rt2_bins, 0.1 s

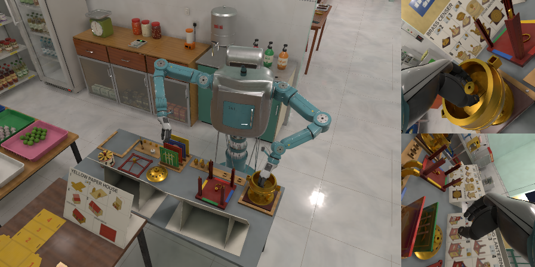R 432 -394 248, 38 -13 -92, 68 71 18, 28, tips 15 25 124, 20 68 125, 4 68 125. L 503 228 130, 0 1 -100, -95 30 1, 37, tips 15 -21 124, 21 -73 125, 4 -73 126. Base. Camera 1635 196 1404, -73 -22 -64, -28 96 -1

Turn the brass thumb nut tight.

0 128 128 128 128 128 128 181 128 128 128 128 128 128 128 128 128 129 128 128 128 127 172 155 128 128 128 128 128 128 128 128 128 128 128 128
